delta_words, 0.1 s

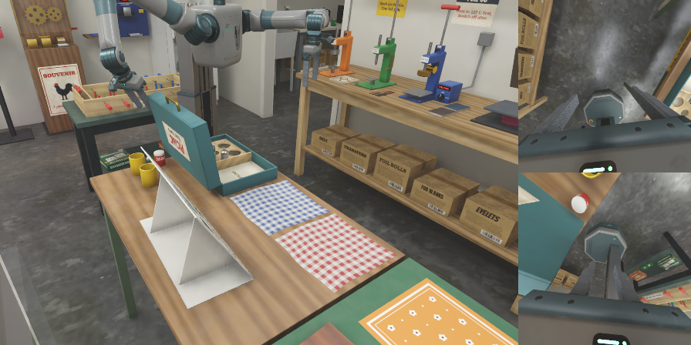R -481 499 1473, 21 86 47, -92 2 39, 44. L 250 434 1699, 0 100 0, -43 0 -90, 128. Base. Camera 1526, 1 48 88, 100 -2 0

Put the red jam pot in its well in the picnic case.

R left 9 down 40 near 51 tipnear 1 cw 7 tipleft 1 L right 0 tipaway 0 B500500500
